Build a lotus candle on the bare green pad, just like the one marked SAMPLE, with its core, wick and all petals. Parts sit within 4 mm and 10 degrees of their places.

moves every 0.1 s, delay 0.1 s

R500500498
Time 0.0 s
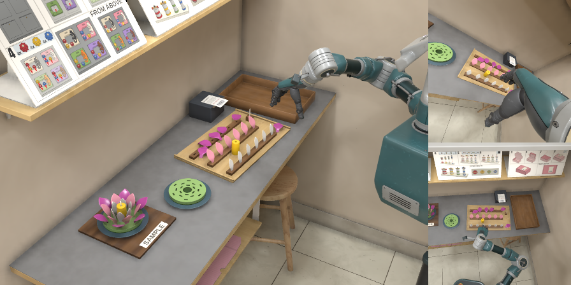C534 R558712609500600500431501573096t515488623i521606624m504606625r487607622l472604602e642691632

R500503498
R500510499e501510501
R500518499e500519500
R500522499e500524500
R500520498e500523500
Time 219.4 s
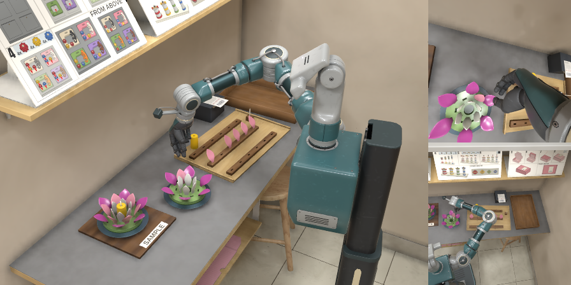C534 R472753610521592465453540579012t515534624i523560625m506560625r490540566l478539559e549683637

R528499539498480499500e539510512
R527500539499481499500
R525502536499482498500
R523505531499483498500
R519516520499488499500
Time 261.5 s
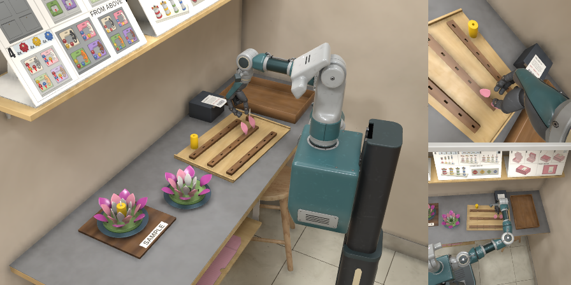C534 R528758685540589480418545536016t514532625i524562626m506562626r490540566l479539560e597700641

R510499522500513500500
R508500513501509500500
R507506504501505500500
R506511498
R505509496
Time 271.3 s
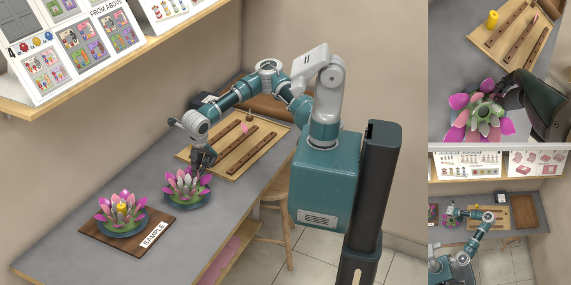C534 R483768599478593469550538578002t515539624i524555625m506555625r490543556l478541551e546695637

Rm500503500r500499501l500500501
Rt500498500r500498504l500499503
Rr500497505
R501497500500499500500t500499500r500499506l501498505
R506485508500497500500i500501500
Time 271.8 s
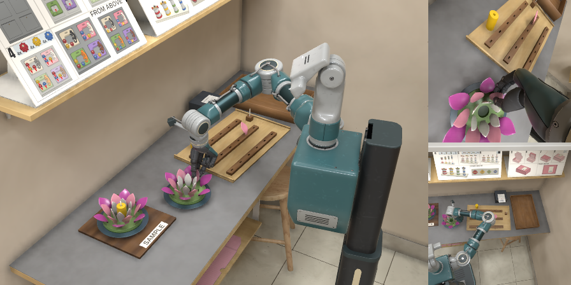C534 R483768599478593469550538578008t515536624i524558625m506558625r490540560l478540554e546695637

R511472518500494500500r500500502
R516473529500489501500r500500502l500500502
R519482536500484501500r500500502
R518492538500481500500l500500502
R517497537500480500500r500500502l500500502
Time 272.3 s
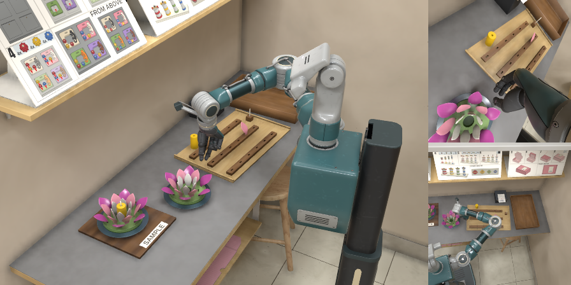C534 R490758612484592464534539585009t515535624i524559625m506558625r490540564l478539558e561693641

R516499535499480500500
R516499535499480500500t500499500i500501500m500501500
R516499536500480500500
R517500536500479500500t500497500i500502500m500503500
R517500535500479500500t500497500i500503500m500503500
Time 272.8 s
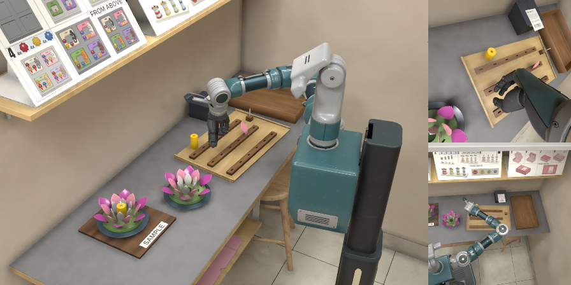C534 R499758631498591459502541591010t515534624i524560625m506559625r490540566l478539559e579697643

R516499535500480500500
R516499535500480500500
R516499535500480500500
R517500535500480500500
R517499535500480500500
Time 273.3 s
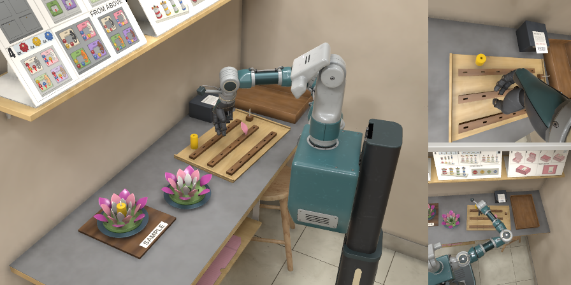C534 R508758649513591460470542585016t515532624i524563625m506562625r490540566l478539559e592699642

R517499535499479500500
R516499535500479499500
R516500534500480499500
R516499534500480499500
R517499533500480500500
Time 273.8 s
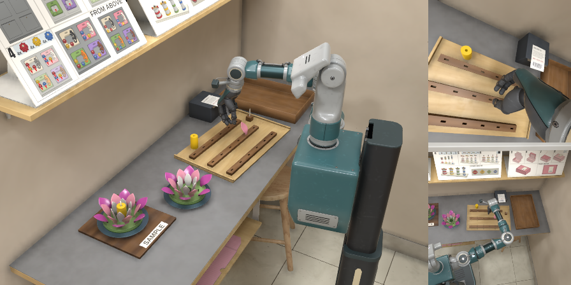C534 R516758668528590465442544568016t515532624i524563625m506562625r490540566l478539559e596700641

R516499531500481500500
R512499524500485499500
R508500515500490499500
R507506504501495500500
R507511497
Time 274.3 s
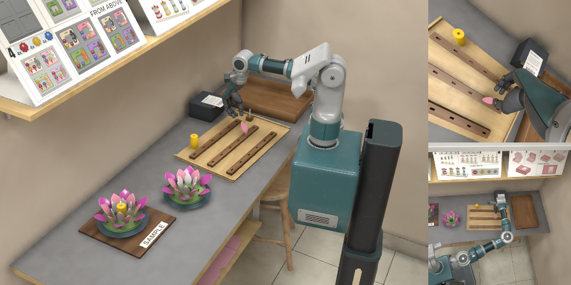C534 R523758682537589473427546550016t515532624i524563625m506562625r490540566l478539559e595700642

R505508496
R502503498500500500500
hold
R500499498
R501499498
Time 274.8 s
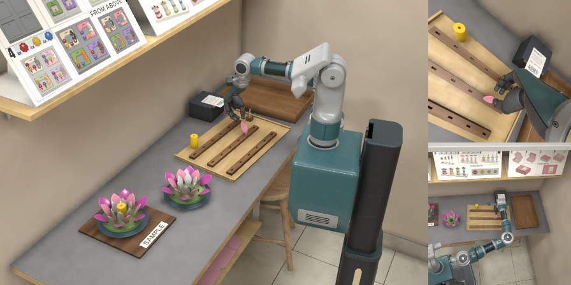C534 R524762681537589473426545550016t515532624i524563625m506562625r490540566l478539559e597701641

R502502497
R503506496
R505509495
R506511495
R506511495
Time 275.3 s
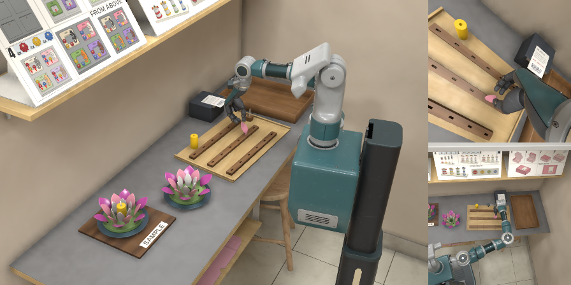C534 R526764680537589473426545550016t515532624i524563625m506562625r490540566l478539559e598701641

R505510496
R504508496
R503506497
hold
R501500498
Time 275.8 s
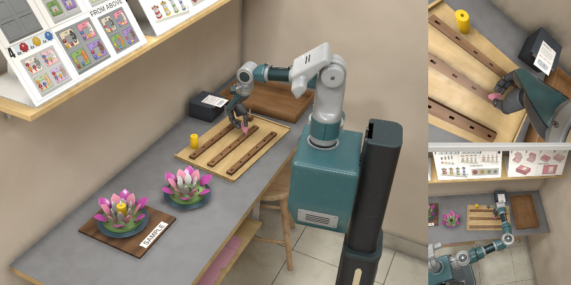C534 R528769678537589473426545550016t515532624i524563625m506562625r490540566l478539559e600701640

hold
Rt500505500i500495500m500496500
hold
Rt500505500i500495500m500496500
Rt500505500i500494500m500495500
Rt500504500i500495500
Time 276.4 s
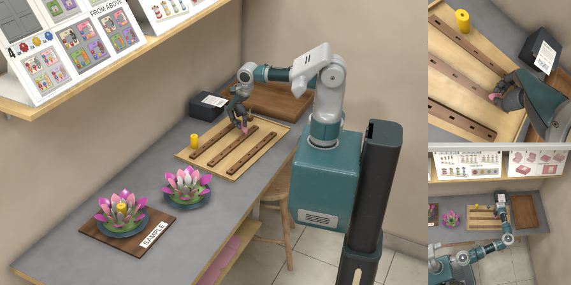C534 R528769678537589473426545550006t515537624i524557626m506558625r490540566l478539559e600701640

Rt500504500i499494500m500495500
Rm500495500
R500499499500500499500t501505498i499497498m500499499
Rt502512495i499495497m500497497r500500498l501500498
R501500499500500500500t502519492i498493496m499494496r500500497
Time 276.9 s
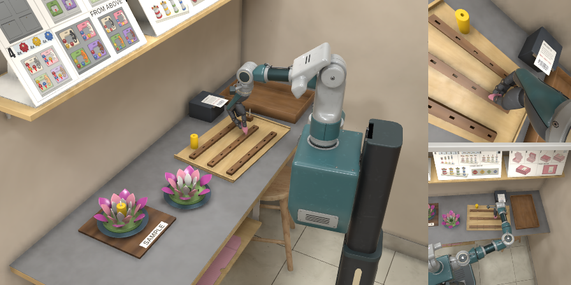C534 R527769678537589473426546550000t515539625i524553626m506553625r490540566l478539559e600701640

R501498498i498491497m499493496l501501497
R501495498r500500497
R500492498i498491496r500500497l501500498
R501488499l500500498
R501485499r500500497l500500498
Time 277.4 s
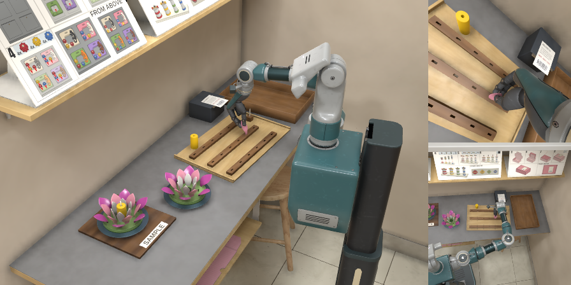C534 R528767678537589473426546550000t514541624i524553625m505553624r490540561l479540556e600701640

R501483499
R500486498r500501497l500501498
hold
hold
Rr499501498l500501498
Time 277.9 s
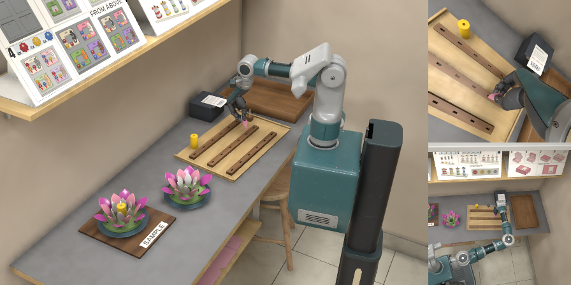C534 R527762678537589473426546550000t514541624i524553625m505554624r491541558l479541553e600701640

hold
R501491497500499500500
R500476495500496500500
R498470491501491499500
R496478486501486499500
R494490482501482499500
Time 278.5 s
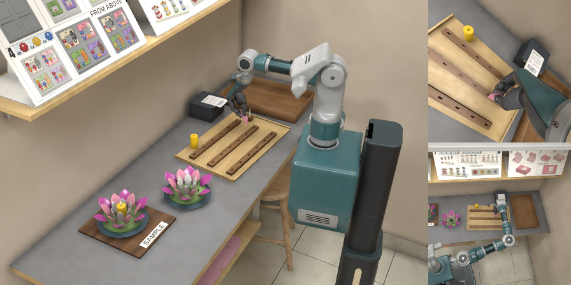C534 R527754677539589476423546545000t514541624i524553625m505554624r490542556l478542551e601701640

R494496480501481499500
R494499479501480499500
R494499479501480499500
R494499479501480499500
R494499480501480499500
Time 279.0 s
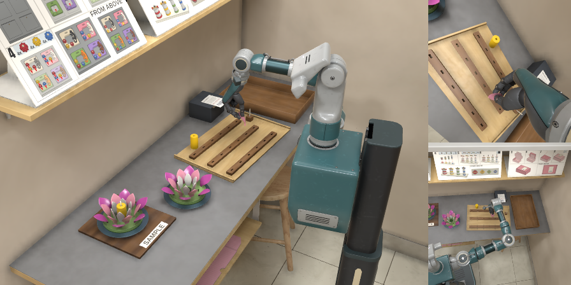C534 R524752668546589492413547518000t514541624i524553625m505554624r490542556l478542551e600700640

R494500480501480499500
R495500479501480500500
R495499479501480500500
R496499480501480500500
R495499480501480500500
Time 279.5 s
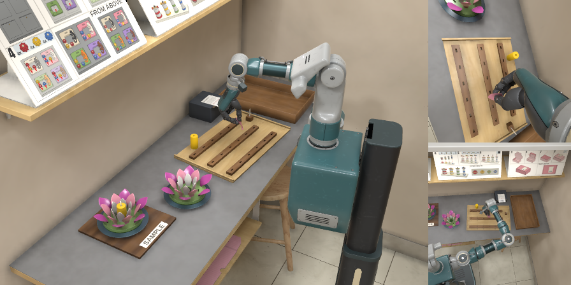C534 R521752659546588511413547487000t514541624i524553625m505554624r490542556l478542551e598700641

R495500480502480500500
R495500479502480500500
R496499479501480500500
R496499480501480500500
R496499480501480500500
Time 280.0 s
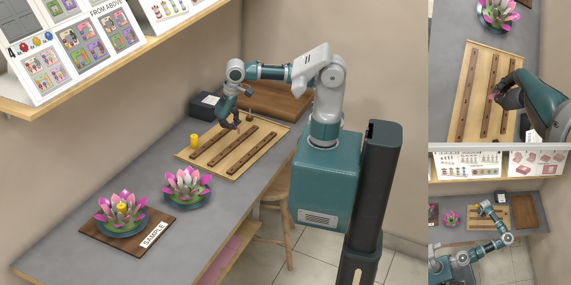C534 R518752650539587529423548458000t514541624i524553625m505554624r490542556l478542551e597700641

R495500480501480500500
R496499480501480500500
R496499480502480501500
R496499480502480501500
R496500481501480501500
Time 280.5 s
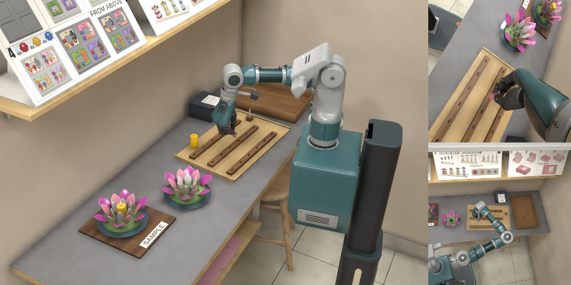C534 R515752641525587543443549434000t514541624i524552625m505554624r490542556l478542551e594700642

R496500481501480500500
R497500481501480501500
R497499480501480501500
R497499481501480501500
R496499481501480501500
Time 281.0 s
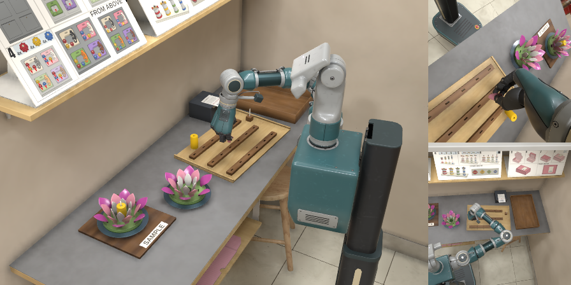C534 R512752632507586551469550419000t514541624i524552625m505554624r490542556l478542551e592700642

R496500481501480501500
R496500482500481501500
R496500482500480501500
R497499482501480501500
R497499481501480501500
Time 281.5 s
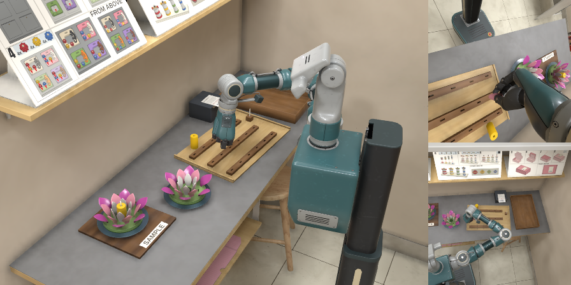C534 R508752623487586550498550414000t514541624i524552625m505554624r490542556l478542551e588700643

R496500482500480501500
R496500482500480502500
R496499483500480502500
R496499483500480501500
R496500482500480501500
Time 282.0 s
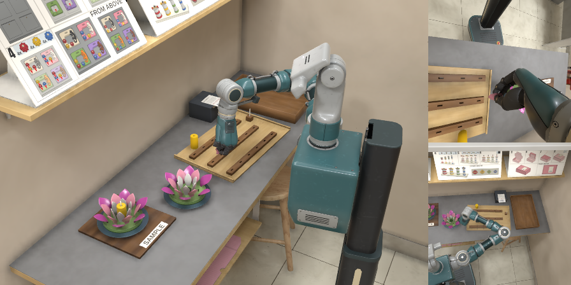C534 R505752614467585542528551419000t514541624i524552625m505554624r490542556l478542551e584701643

R496500482500480501500
R496500483500480502500
R496499483500480502500
R496499483500480501500
R495499483500480501500
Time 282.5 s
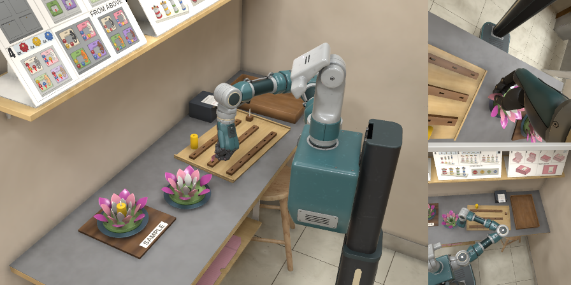C534 R502752605452584527554552434000t514541624i524552625m505554624r490542556l478542551e579701643

R495500483499480501500
R495500483499480501500
R495500483499480501500
R495500483500480501500
R495500483500480501500
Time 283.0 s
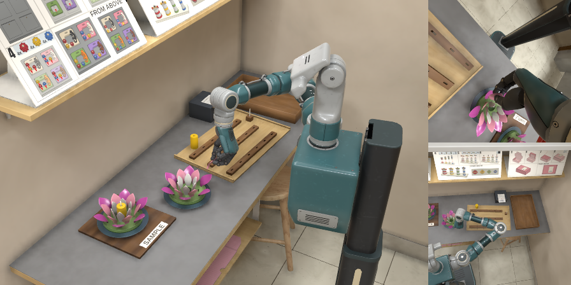C534 R499752596445583507573553456000t514541624i524552625m505554624r490542556l478542551e572702643

R495502484499481501500
R495505486499483501500
R493515489499487501500
R490528494500492500500
R489531497500497500500e488488499
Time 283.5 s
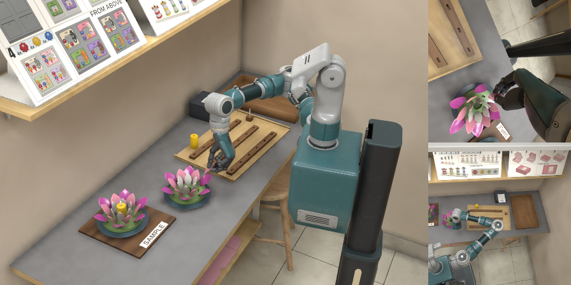C534 R496755588444582488582553480000t514541624i524552625m505554624r490542556l478542551e565704643

R491523499e491482499
R494511500
hold
hold
hold
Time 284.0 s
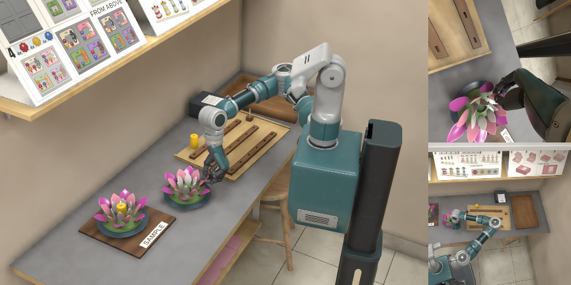C534 R492765588444582487583553482000t514541624i524552625m505554624r490542556l478542551e561701642

hold
R500501498499501500500
R501503497
R501504498499501500500
R501503499
